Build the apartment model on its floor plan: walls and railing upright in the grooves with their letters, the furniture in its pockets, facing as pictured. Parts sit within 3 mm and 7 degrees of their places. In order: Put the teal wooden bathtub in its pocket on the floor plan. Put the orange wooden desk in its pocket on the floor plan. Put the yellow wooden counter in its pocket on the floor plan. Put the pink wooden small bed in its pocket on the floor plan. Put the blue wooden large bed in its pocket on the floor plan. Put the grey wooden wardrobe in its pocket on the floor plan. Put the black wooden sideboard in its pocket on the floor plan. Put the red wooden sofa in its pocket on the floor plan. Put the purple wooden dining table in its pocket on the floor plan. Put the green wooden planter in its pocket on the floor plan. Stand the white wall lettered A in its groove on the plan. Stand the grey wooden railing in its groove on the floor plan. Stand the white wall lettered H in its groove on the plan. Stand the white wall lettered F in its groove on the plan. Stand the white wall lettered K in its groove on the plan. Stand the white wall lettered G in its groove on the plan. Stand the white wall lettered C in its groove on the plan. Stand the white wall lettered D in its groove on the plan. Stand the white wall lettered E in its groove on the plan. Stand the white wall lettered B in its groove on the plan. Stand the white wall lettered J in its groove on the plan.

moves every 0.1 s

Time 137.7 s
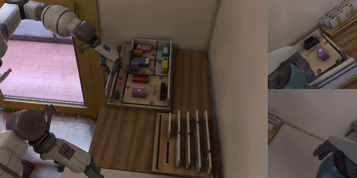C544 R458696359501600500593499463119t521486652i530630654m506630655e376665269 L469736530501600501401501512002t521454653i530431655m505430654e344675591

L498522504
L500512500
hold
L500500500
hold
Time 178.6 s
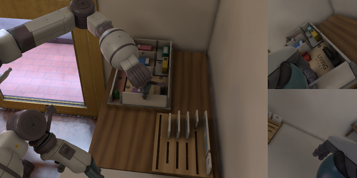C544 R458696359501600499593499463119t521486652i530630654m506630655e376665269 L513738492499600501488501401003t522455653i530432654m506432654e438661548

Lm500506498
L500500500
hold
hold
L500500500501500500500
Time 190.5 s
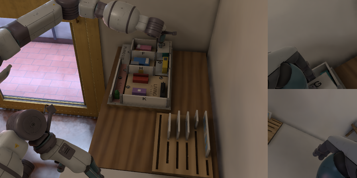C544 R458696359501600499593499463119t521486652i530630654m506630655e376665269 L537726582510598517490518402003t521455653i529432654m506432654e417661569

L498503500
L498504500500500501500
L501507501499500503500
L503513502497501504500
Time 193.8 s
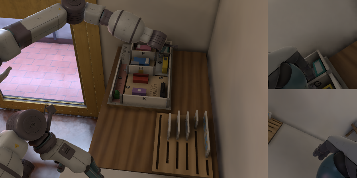C544 R458696359501600499593499463119t521486652i530630654m506630655e376664269 L538744582503598518489518402004t522455653i531432654m506431655e423664563

Li500499500m500499500
L500500500
L500499500t500501500i500499500m500499500
L500496500
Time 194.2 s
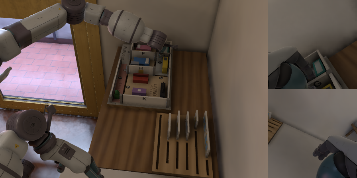C544 R458696358501600499593499463119t521486652i530630654m506630655e376665269 L538744582503598518489518402007t521457653i530430655m506429655e423664563

L500489499t500505500i500495500m500495500
L501481497500501500500t500502500i500497500m500496499
Re500499500 L503473489500504500500t500504500i500495500m500494499e496491502
L506469478501507500500t500501500m500497499
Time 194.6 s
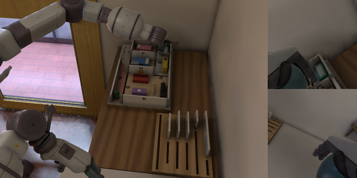C544 R458696359501600499593499463119t521486652i530630654m506630655e376664269 L539736579504598518485518403016t521461653i530425655m506423654e422662564

L511471464502511500500m500499500
L514479453502515500500i499499500
L516488446502517500500e506494494
L516494445502518499500e507492493
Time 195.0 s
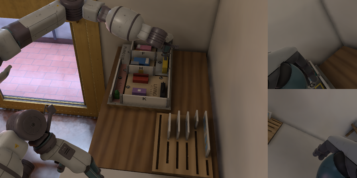C544 R458696358501600499593499463119t521486652i530630654m506630655e376664269 L545727560508598520466522408017t521461653i530424655m506423654e423659563

L516498444502518499500
L515500444502518499500
L515502444502518499500
L516502444502518498500e512495488
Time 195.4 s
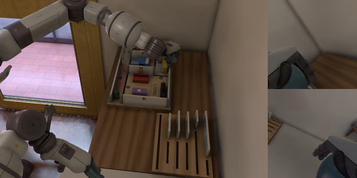C544 R458696359501600499593499463119t521486652i530630654m506630655e376664269 L551727538515597521445526421017t521461653i530424655m506423654e428658559

L516502445501517498500
L516502445501518498500
L515503446501518498500
L515502445501518498500e514498485
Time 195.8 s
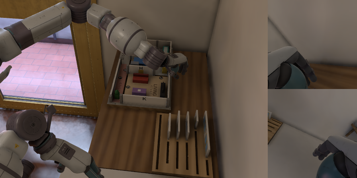C544 R458696358501600499593499463119t521486652i530630654m506630655e376664269 L558728516522596519428529437017t521461653i530424655m506423654e433656554

L516502445501518498500e515496483
L516502445501518497500e515495482
L516503446501518497500e515499482
L516502446501518497500e514498482
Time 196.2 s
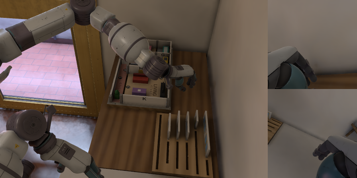C544 R458696358501600499593499463119t521486652i530630654m506630655e376664269 L565729493529594515416533457017t521461653i530424655m506423654e440655546

L516502446501518498500
L516501446500518497500
L516502446500518497500e515502479
L516502446500518497500e515501478
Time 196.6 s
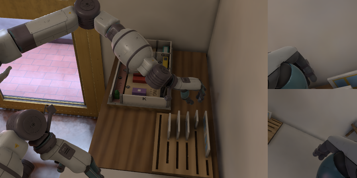C544 R458696359501600499593499463119t521486652i530630654m506630655e376664269 L572729471535593509409536480017t521461653i530424655m506423654e446655538

L516503447500518497500e515502477
L516503447500518497500e515503476
L516505450499517497500e514505475
L515505454499515498500e514505475
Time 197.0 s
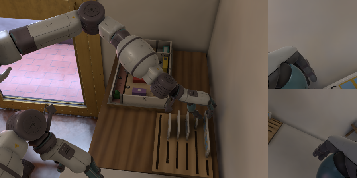C544 R458696358501600499593499463119t521486652i530630654m506630655e376664269 L578731450539592500408539502017t521461653i530424655m506423654e452656528

L511507466499511498500e510505481
L507507478499508498500e507507488
L503506491
L501503498
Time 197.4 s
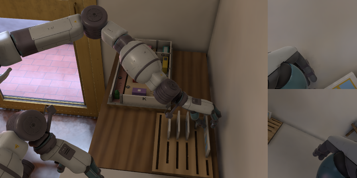C544 R458696358501600499593499463119t521486652i530630654m506630655e376665269 L581733441541591496409541511017t521461653i530424655m506423654e455658522

hold
L500499500500500500500
hold
hold
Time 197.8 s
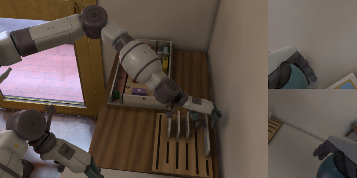C544 R458696358501600499593499463119t521486652i530630654m506630655e376664269 L581733441541591496409541511017t521461653i530424655m506423654e455658522

L501507501
L501513501
L500521501
L500523500i500502500m500502500
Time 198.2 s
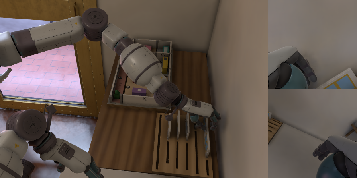C544 R458696359501600499593499463119t521486652i530630654m506630655e376664269 L581739442541591496409541511017t521461653i530424655m506423654e456661521

L500522500t500496500i500505500m500505500e502512497
L500516500m500505500e502506496
L500508500i500505500m500505500
Lt500497500i500505500m500505500
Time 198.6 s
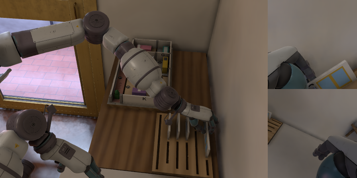C544 R458696359501600499593499463119t521486652i530630654m506630655e376664269 L581744442541591496409541510008t521457653i529429655m506429655e456664520

Lt500502500i500506500m500505500
Lt500501500i500501499m500501499
Lt501491497i500505497m500502498
L500498500t502481494i500509496m501503498
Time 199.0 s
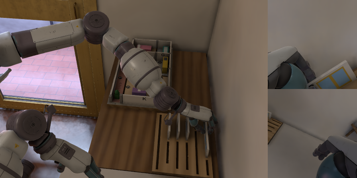C544 R458696359501600499593499463119t521486652i530630654m506630655e376664269 L581744442541591496409541510005t522457653i530432654m506431654e456664520

L500492500t503476492i500513495m501506497
L500484500
L500478500t502479493i499514495m500507497
L498471502e496485507
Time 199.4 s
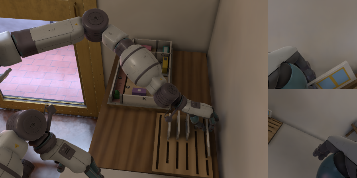C544 R458696359501600499593499463119t521486652i530630654m506630655e376664269 L581738442541591496409541510003t522455652i530432654m506431654e456662521

L494464506e493479512
L485462514500500501500t502479492e486476522
L474464524500500502500e478478535
L463475533500500503500e472485544
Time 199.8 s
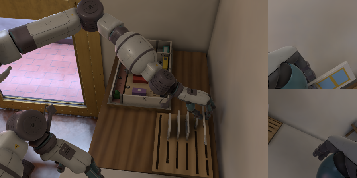C544 R458696358501600500593499463119t521486652i530630654m506630655e376664269 L573724448540592496409540510003t521455653i530433654m506432654e451653530

L457484538500500503500e468492548
L456490539500500503500e465496548
L455495539500500504500e462507549
L454498539500500505500e460516548
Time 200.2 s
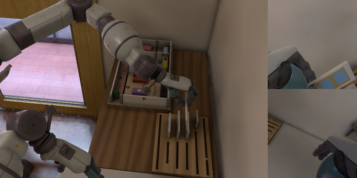C544 R458696358501600500593499463119t521486652i530630654m506630655e376664269 L555720464536593496407537510003t521455653i530433654m506432654e437652549

L454498540500501504500e457515546
L455499540500501504500e456513542
L455498540500500504500e453512540
L454500540500500504500e452516537
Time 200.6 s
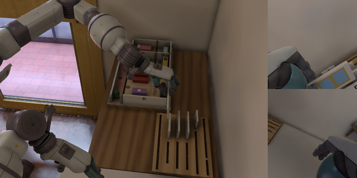C544 R458696359501600500593499463119t521486652i530630654m506630655e376664269 L537719480532595496406532511003t521455653i530433654m506432654e419658567

L454500539500500504500e449521536
L455499540500500504500e447524532
L455501541500500504500
L455499540500500504500
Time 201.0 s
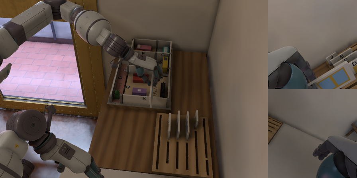C544 R458696359501600500593499463119t521486652i530630654m506630655e376664269 L519719495528596496405529511003t521455653i530433654m506432654e398667580

L455499540500500504500
L455499540500500504500
L455500541500500504500
L456502540500500504500
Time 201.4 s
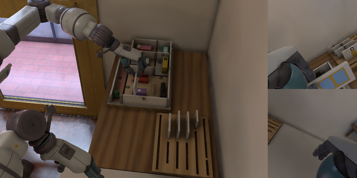C544 R458696359501600500593499463119t521486652i530630654m506630655e376664269 L500719511524597496404524511003t521455653i530433654m506432654e374677588

L458503538500500503500e442523508
L464505531500500503500e452520504
L475507523e465513502
L486506513e481507500
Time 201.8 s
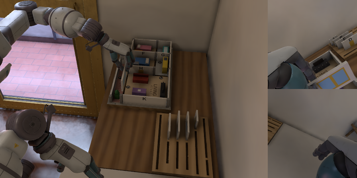C544 R457696359501600500593499463119t521486652i530630654m506630655e376664269 L487721522522598496403522511003t521455653i530433654m506432654e355685590

Le493501500
L499501501
L500500500501500501500
hold
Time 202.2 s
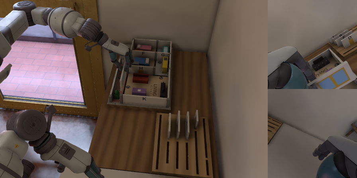C544 R458696358501600499593499463119t521486652i530630654m506630655e376664269 L487722523521598496403521511003t521455653i530433654m506432654e353685590

hold
L501505501498500501500
L501509502497500502500
L501510502
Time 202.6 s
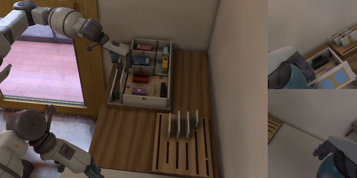C544 R458696359501600499593499463119t521486652i530630654m506630655e376664269 L487724524519598494402519510003t521455653i530433654m506432654e353685590

L500507500
L500505500
L500503502m500505498
L501504502501500501500e501503500
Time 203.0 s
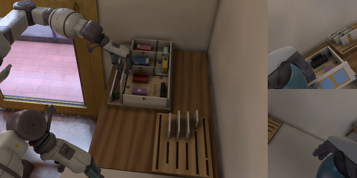C544 R458696358501600499593499463119t521486652i530630654m506630655e376664269 L487726524519598494402519511003t521455652i530433654m505432654e353684590

L501507500
L502513498502500503500
L502519498502500505500
L502522498503500507500
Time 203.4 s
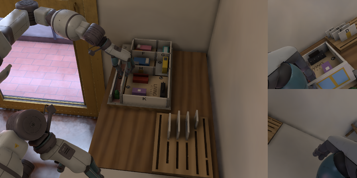C544 R458696359501600499593499463119t521486652i530630654m506630655e376664269 L487732524514599496402514511003t521455652i530433654m505432654e356684590

L503521499502500507500
L503519499501500506500
L502515500501500505500e511498499
L501509500
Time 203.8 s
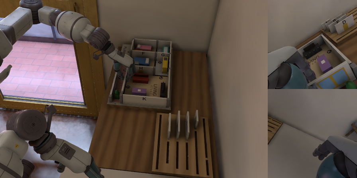C544 R458696359501600499593499463119t521486652i530630654m506630655e376664269 L488739523505600498401506511003t521455652i530433654m505432654e362681590

hold
hold
hold
L500500500
L500502499500499500500
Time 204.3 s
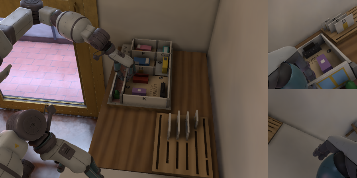C544 R458696359501600499593499463119t521486652i530630654m506630655e376664269 L488740523505600498401506511003t521455652i530433654m505432654e362681590

L500504499
L500504499
L500503500
L502502500
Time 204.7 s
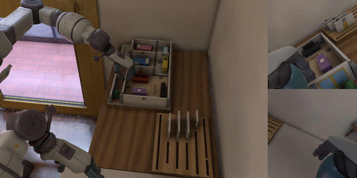C544 R458696359501600499593499463119t521486652i530630654m506630655e376664269 L488741523505600499401506511003t521455652i530433654m505432654e363681590

L503501500
L503501500500500497500
L501501500500500494500
L496501500499500491500
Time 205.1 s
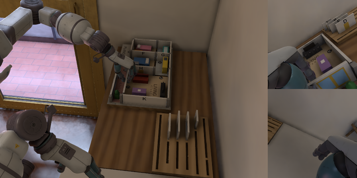C544 R458696359501600499593499463119t521486652i530630654m506630655e376664269 L489742523510599499401510510003t521455652i530432654m505431654e362681590

L493500500498500490500
L493501500498500492500
L495503500499500495500
L497504500e494507499
